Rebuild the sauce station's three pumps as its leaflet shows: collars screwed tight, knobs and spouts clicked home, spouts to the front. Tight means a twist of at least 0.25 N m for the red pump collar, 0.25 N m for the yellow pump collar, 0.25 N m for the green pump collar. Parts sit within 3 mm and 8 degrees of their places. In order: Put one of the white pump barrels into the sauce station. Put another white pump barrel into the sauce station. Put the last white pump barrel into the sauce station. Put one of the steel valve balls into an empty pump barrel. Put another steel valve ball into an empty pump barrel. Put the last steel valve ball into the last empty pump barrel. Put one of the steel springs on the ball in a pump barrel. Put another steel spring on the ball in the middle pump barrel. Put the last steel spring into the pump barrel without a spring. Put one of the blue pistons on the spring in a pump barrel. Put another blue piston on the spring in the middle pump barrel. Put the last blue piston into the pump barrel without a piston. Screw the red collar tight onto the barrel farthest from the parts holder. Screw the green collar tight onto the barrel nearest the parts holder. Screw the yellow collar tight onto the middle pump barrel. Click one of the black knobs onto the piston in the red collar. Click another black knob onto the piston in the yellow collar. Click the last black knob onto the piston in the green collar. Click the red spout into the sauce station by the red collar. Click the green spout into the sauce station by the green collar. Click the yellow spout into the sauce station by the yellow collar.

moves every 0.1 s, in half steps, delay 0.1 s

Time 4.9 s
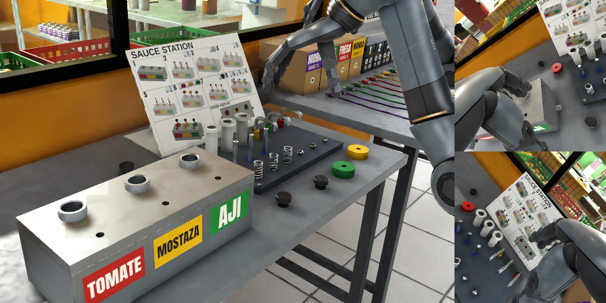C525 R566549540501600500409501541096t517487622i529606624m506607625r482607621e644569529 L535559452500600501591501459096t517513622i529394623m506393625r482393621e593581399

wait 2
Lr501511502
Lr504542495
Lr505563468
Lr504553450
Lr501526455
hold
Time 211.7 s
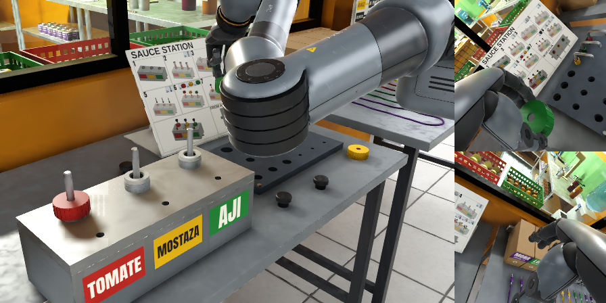C525 R588517586500600499453501588096t517487622i529606623m506607625r482607621e666531563 L500567479501600500534500406049t516488624i526423625m506423625r486457556e509541369

L439522417499480501500e556488435
L442522420499480501500
L450518431499484501500
L464514451499488499500
L479508473499492499500
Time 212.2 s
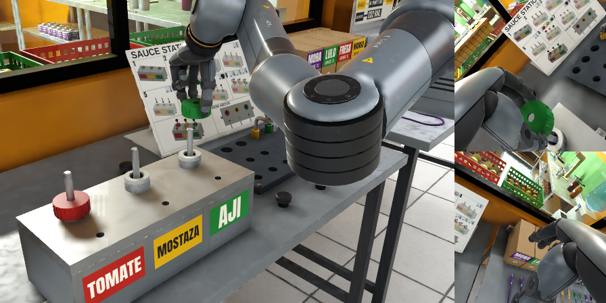C525 R588517586500600499453501588096t517487622i529606623m506607625r482607621e665531563 L485572458500600501549501413049t516488624i526423625m506423625r486457556e524541353

L491504489
hold
hold
hold
hold
L499514501501500501500
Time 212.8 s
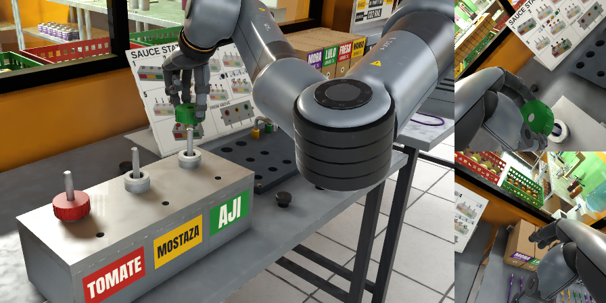C525 R588517586500600499453501588096t517487622i529606623m506607625r482607621e666531563 L483573456500600500552500414049t516488624i526423625m506423625r486457556e526541351

L499530501
L499538501501500501500
L500540500503500503500
L500534500
L500526500
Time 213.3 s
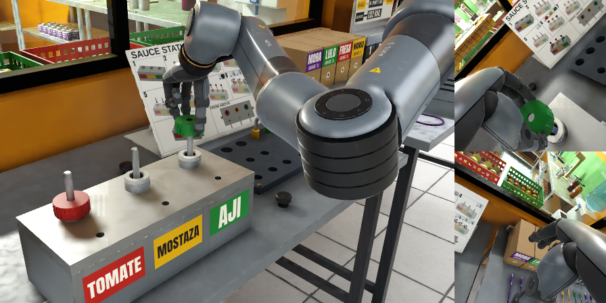C525 R588517586501600499453501588096t517487622i529606623m506607625r482607621e666531563 L483580456499600501551502414049t516488624i526423625m506423625r486457556e528544351

L500524500
L500526500
L500534500
L500540500
L501538499
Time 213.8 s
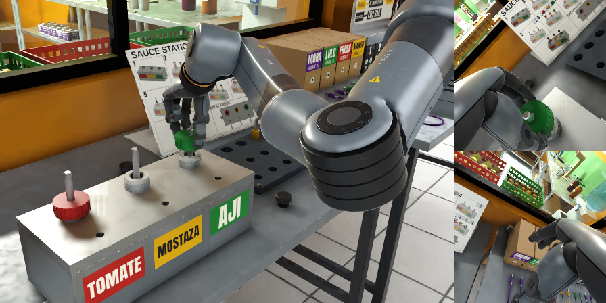C525 R588517586501600499453501588096t517487622i529606623m506607625r482607621e666531563 L483587456499600502551502414049t516488624i526423625m506423625r486457556e530547351

L500528500
L500514500
L500504500
hold
hold
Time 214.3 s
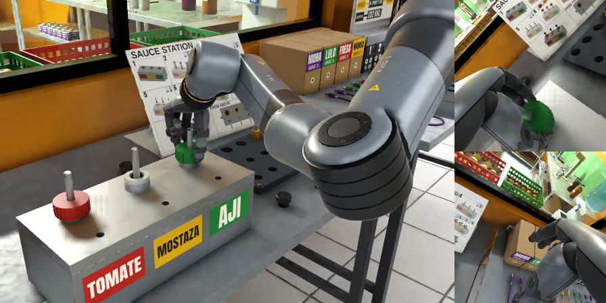C525 R588517586500600500453501588096t517487622i529606623m506607625r482607621e665531563 L483594456498600502551502414049t516489623i526424625m506423625r486457556e531549351

L500504500500522500500
L501504501500546500500
L501506501499572499500
L501506501499590499500e456468521
L500504500500600497500
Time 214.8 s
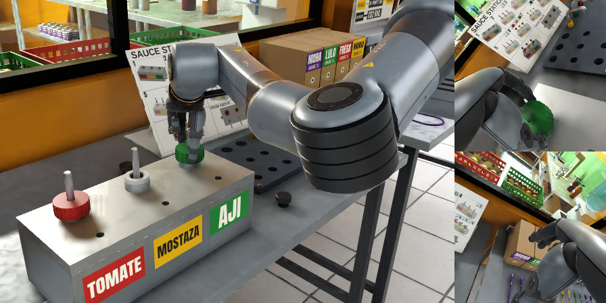C525 R588517586500600500453501588096t517487622i529606623m506607625r482607621e665531563 L483594456499600501514501401049t516489623i526424625m506423624r486457556e527542351

L503504500501604496500
L503504500501606499500
L504504501501608499500
L504504501500608497500
L504504501500606497500
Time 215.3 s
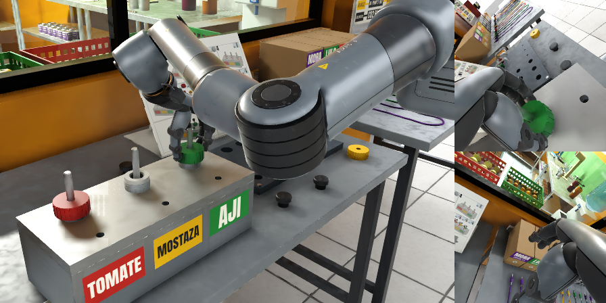C525 R588517586500600500453501588096t517487622i529606623m506607625r482607621e665531563 L483594456500600502427502432049t516489623i526424625m506424624r486457556e514546366

L503504503499606499500e454502584
L503502503499604499500e451468575
L503502503499588499500e458452557
L503502503499564499500e470458541
L503502503499536499500
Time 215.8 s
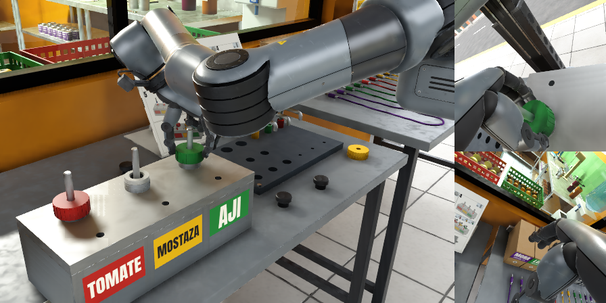C525 R588517586501600500453501588096t517487622i529606623m506607625r482607621e665531563 L483594455501600500401501514049t518490624i526424625m506425624r486457556e501542385

hold
L503502503501504499500
hold
hold
Lt499485499i500505499m500505499e497492500
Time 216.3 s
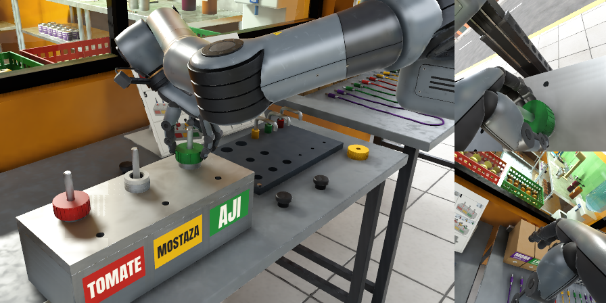C525 R588517586501600500453501588096t517487622i529606623m506607625r482607621e666531563 L483594455502600500403502524049t518490624i526424625m506425624r486457556e499539388

L504502504499498499500t499494500i500502500m500502500
Lt500501500i500499500m500499500e497486500
L503502503501494499500t500501500i500499500m500499500
L500502503501478499500t500501500i500498500m500498500
L497500500501456499500t500502500i500498500m500497500e507488473
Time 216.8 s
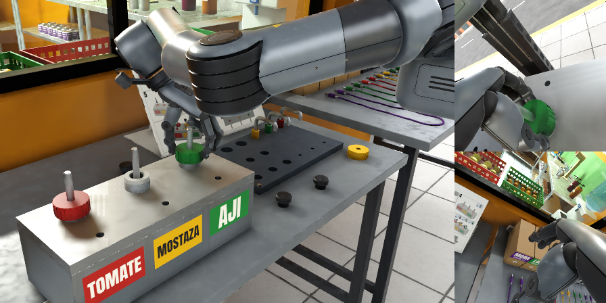C525 R588517586501600499453501588096t517487622i529606623m506607625r482607621e666531563 L484595456502600500402502519053t518492624i526423625m506423624r486457556e499537388

L496500496500426500500t500504500i501494500m500494500r500500501
L496498496500402500500t499506500i501488500m500490500r500501505
R500498497 L497498494500392500500t499502500i501490500r500501506
L500498497503390500500i500495500r500501505
R500500500 L501498499503390500500t499498500r500501505
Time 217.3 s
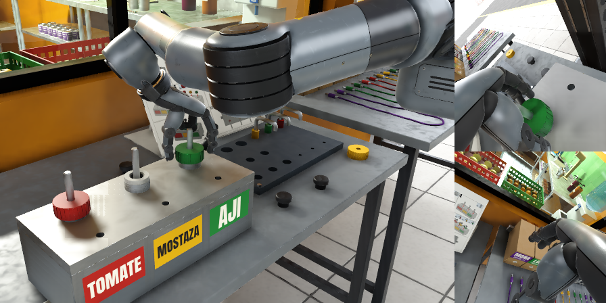C525 R587517586501600499453501588096t517487622i529606623m506607625r482607621e666531563 L483595455501600500418501443068t517497624i527411625m506413625r487458561e504532373

L501496501501392501500i500501500r500501504
R501500501 L501498501501406501500r500501504
L501498501501420501500
L500500500501426501500
R500502500 L501500501503434500500
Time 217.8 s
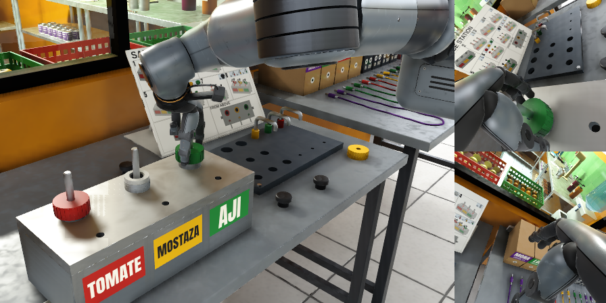C525 R588517586500600499453501588096t517487622i529606623m506607625r482607621e665530563 L482595455500600501492501400066t517495624i527412625m506412624r487460566e516514358

L504498501503440500500
L504498501501444501500
L504500501501442501500e513520487
L503500503501430501500e513556479
L500500500501418501500
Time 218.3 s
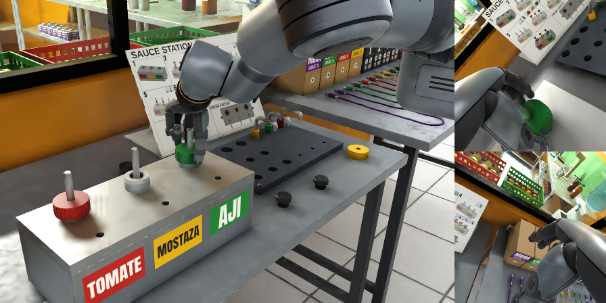C525 R588517586500600499453501588096t517487622i529606623m506607625r482607621e666531563 L483595455499600501547501412066t517495624i527412625m506412624r487460567e520510355

L497496500503420503500
L499498501501432501500
L500498503499456501500
L501500501499482501500
hold
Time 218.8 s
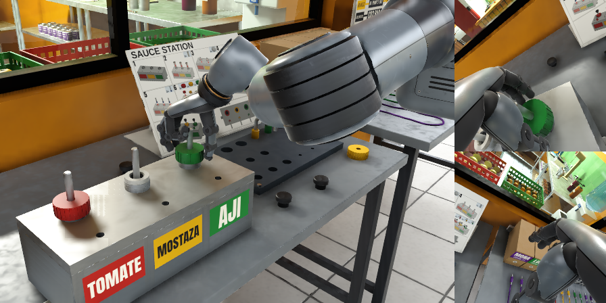C525 R588517586501600499453501588096t517487622i529606623m506607625r482607621e666531563 L483594456498600501588503452066t517495624i527412625m506412624r487460567e521531354

hold
hold
hold
Lt500497500i500503500m500503500
Lt500495500i500504500m500505500
Li500504500m500505500
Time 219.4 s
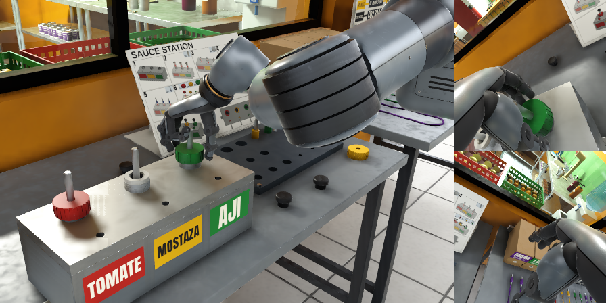C525 R588517586501600499453501588096t517487622i529606623m506607625r482607621e666531563 L483594455498600501588502452064t517494624i527413625m506414625r487460567e521531354

Lt500495500i500505500m500505500
Lt500496500i500504500m500505500
Lt500496500i500505500m500505500
Lt500496500i500505500m500499500
Lt500496500i500505500m500499500
Lt500498500i500501500m500502500
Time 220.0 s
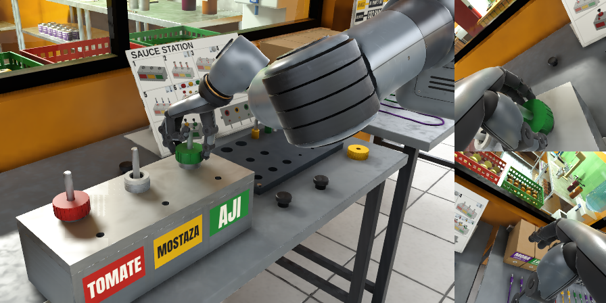C525 R588517586501600499453501588096t517487622i529606623m506607625r482607621e666531563 L483594455498600501588502452051t517487624i527420625m506419625r487460567e520531354

Lt501492499i500504499m500506499r500500498
Lt501486498i499507499m500509498r500500497
Lt501485498i499508499
L500498500500506500500t501484498i499509499m500509498r500500497
L500500500500526500500r500500497
L500500500500546500500
L501500499499566499500r500500497
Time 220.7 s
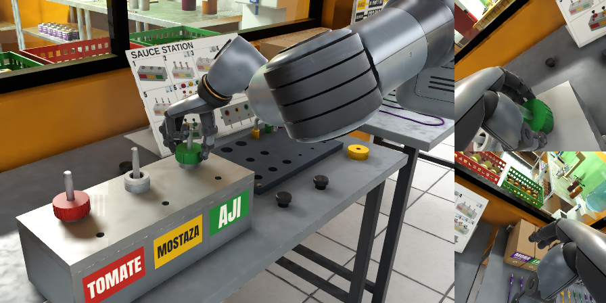C525 R588517586501600499453501588096t517487622i529606623m506607625r482607621e666531563 L483594455498600501586502448049t517486623i526421625m506420624r487460563e521528353

L503502500499578499500
L501500499500576500500
L499500499501566499500r500499498
L499500499501560499500
L499500499500558500500
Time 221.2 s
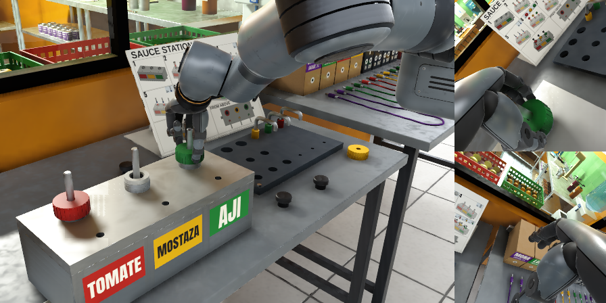C525 R588517586500600500453501588096t517487622i529606623m506607625r482607621e666531563 L483594455499600502534502406048t516486623i526421624m506421624r487460559e520511354

L499500499499562499500r500499498
L501500499499568499500
L501500499500574500500
L500500500500584500500
L500500500499598499500e455580554
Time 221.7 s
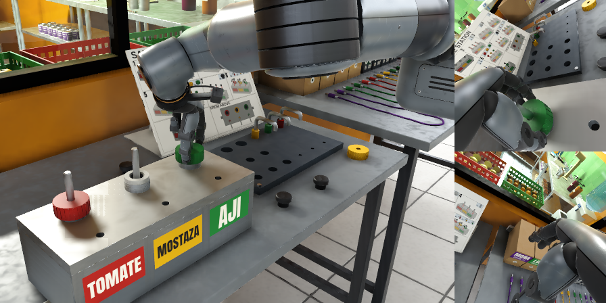C525 R588517586500600499453501588096t517487622i529606623m506607625r482607621e666531563 L483595455500600502474502403048t517486624i526421624m506421624r487458557e515518358

L500500500499608499500
L500500500499610499500
L503500500497610500500e455538585
L503500500497610500500
L501500501497598500500e471514572
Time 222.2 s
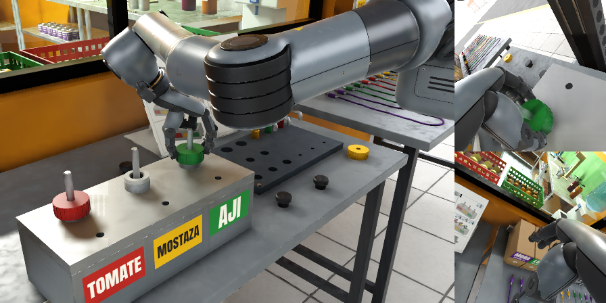C525 R587517586501600500453501588096t517487622i529606623m506607625r482607621e665531563 L483595455502600502406502467048t517486624i526422624m506421624r487458556e504535376

L501500501497576500500e478494554
L503498500499546501500
L501498499499518501500
hold
hold
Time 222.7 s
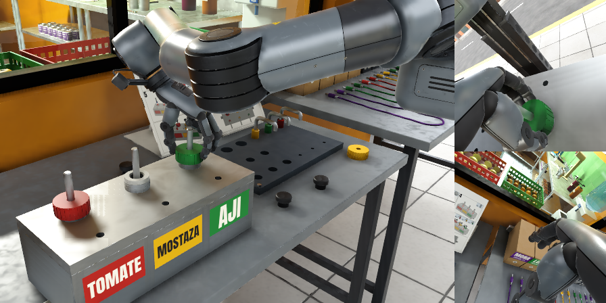C525 R587517586501600500453501588096t517487622i529606623m506607625r482607621e666531563 L483595455503600501403502524048t517487624i526422624m506422624r487458556e499536388

L503500500t500488499i500505500m500505500r500499500e497492503
Lt500497500i500501500m500501500r500499500e496484501
L503500500500498500500t500501500i500499500m500499500r500501500
L501500499500494500500t500501500i500499500m500499500r500501500e497488500
L500500500500478500500t500501500i500498500m500498500e501488490
